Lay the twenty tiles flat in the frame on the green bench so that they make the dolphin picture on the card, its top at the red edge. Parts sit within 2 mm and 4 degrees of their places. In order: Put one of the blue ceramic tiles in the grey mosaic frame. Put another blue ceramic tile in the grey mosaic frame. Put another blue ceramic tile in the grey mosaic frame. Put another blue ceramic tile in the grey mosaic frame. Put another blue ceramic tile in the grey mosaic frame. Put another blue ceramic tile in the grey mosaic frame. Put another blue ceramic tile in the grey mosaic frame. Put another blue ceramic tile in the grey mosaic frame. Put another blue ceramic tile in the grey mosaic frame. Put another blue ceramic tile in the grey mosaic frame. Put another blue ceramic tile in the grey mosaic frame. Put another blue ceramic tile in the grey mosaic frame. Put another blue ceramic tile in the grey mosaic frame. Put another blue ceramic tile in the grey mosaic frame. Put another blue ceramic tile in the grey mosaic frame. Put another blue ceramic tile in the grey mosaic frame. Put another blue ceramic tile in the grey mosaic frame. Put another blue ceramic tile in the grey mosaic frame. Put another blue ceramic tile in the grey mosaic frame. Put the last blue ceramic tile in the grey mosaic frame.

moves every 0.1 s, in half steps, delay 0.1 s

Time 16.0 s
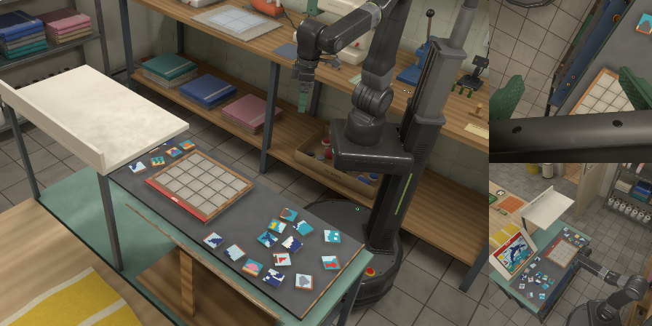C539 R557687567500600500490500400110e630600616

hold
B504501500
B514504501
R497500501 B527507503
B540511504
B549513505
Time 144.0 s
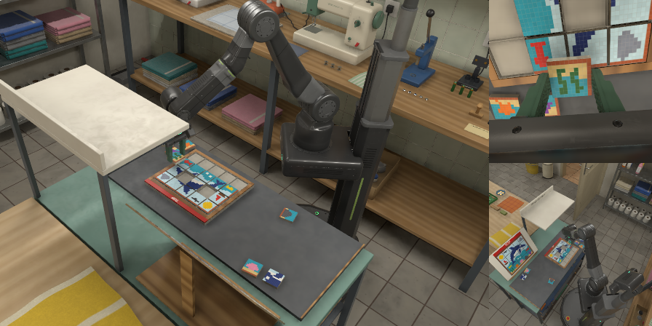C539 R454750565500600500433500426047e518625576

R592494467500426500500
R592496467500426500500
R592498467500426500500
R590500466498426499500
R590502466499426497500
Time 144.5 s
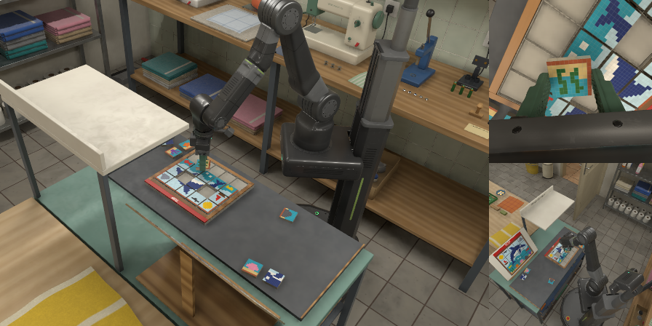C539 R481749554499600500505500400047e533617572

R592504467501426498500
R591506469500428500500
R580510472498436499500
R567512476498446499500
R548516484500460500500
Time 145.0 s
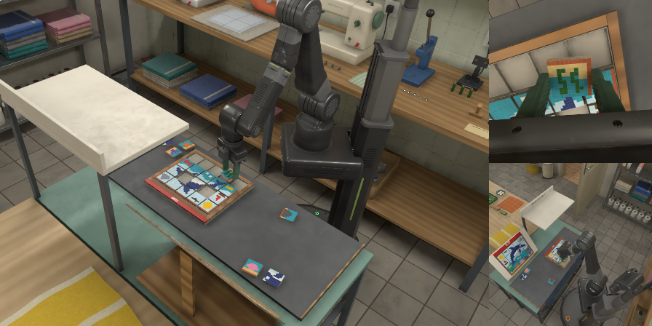C539 R503751546500600500561500421047e545613568

R534516489500474500500
R516512496499486497500
hold
hold
hold
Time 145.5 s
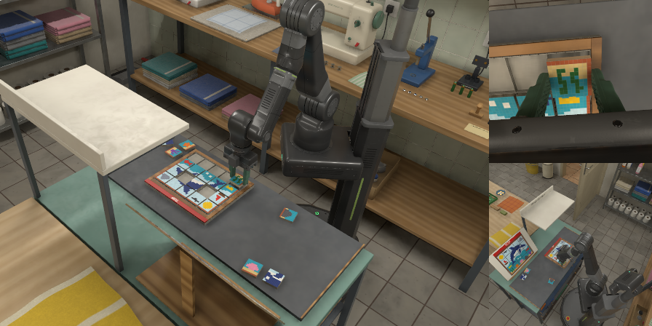C539 R510754544501600500577500436047e548614564

R501506503
R501514503
R501518503
R502516501
R502510501
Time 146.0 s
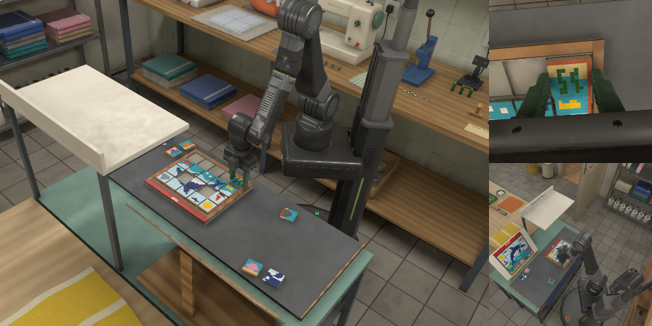C539 R510757544501600500577500436047e546615563

R499504502499500502510
R501500503499500502509
hold
hold
hold
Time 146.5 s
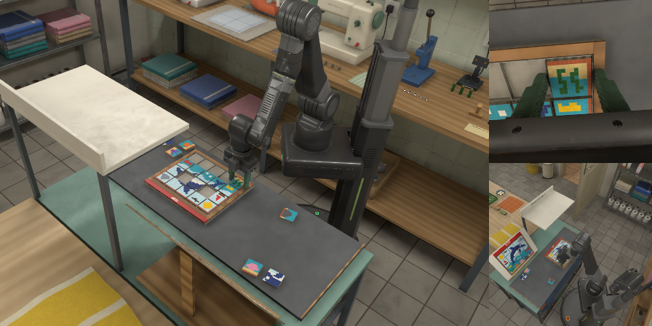C539 R510758544500600500577500436057e545616561

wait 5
R499500502
hold
hold
hold
R502484501
R502468497500498500500
R503466474500486500500
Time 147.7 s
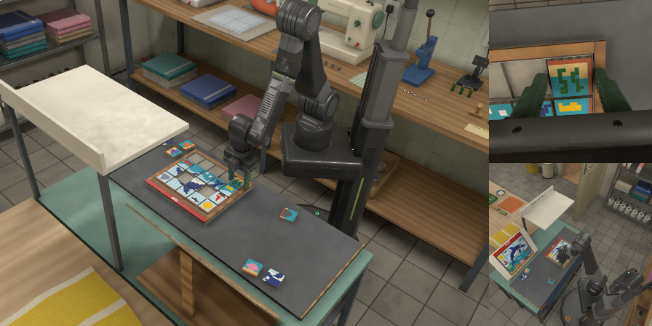C539 R510757544500600500577500436056e546615562

R506474448500468500500
R512482415500450500500
R515486389500436500500
R516488378500428500500
R516490378500428500500
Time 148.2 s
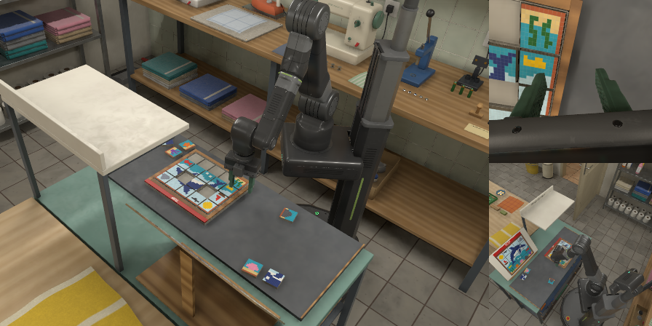C539 R512751526500600500594500467056e552615559

R515494380500428500500
R514498379498428499500
R515500377498428499500
R516502378498428499500
R516506378498428499500
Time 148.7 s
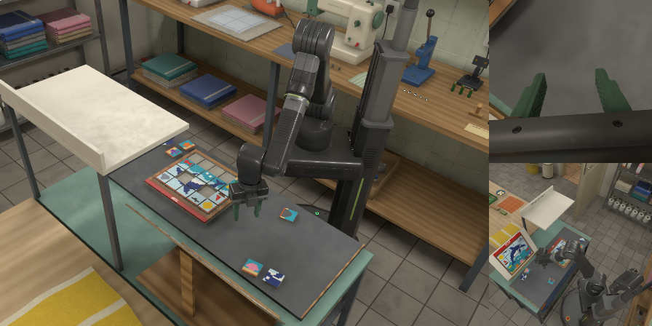C539 R517750492500600500594500535056e555624543

R514510382500430500500
R514512395499438502500
R511514412497448501500
R508518438498462499500
R505520459498474499500
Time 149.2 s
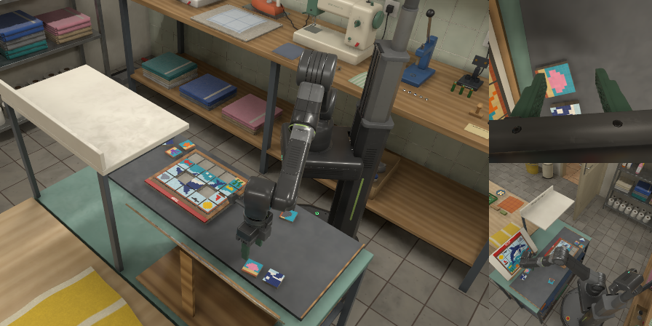C539 R521753462500600501557500582056e557638526

R502512480
hold
hold
hold
R502514501
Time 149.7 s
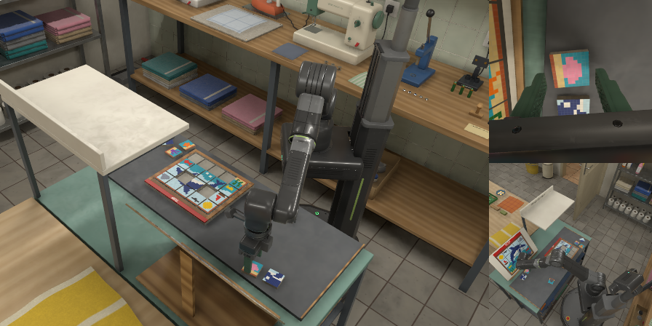C539 R521756456500600500547500588056e557643522

R502526501
R501526503
R501518503
hold
R499502502
